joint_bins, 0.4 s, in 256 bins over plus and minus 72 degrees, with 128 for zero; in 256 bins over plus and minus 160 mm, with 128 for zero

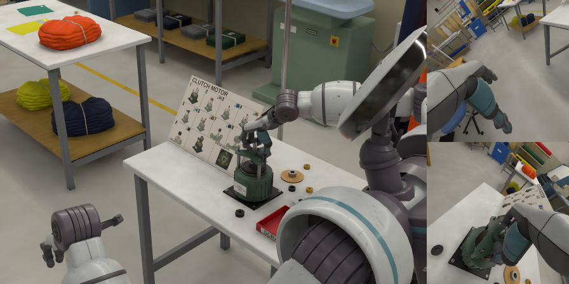R joints 102 64 -88 98 58 -53 45, 790 -392 930, -1 -1 -100, 100 -1 -1, 19, tips 24 30 133, 26 84 134, 9 54 88. L joints 40 39 11 120 41 -99 11, 635 436 1001, 0 0 -100, -100 0 0, 119, tips 21 13 152, 30 -130 154, 6 -130 154. Torso joints 469. Base. Camera -319 856 1924, 63 -60 -49, -69 -73 0

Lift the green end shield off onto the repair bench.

130 129 130 129 131 125 126 7 128 128 129 128 128 129 128 128 124 128 128 128 128 128 128 128 255 128 128 128 128 128 128 128 128 128 128 128 128 128
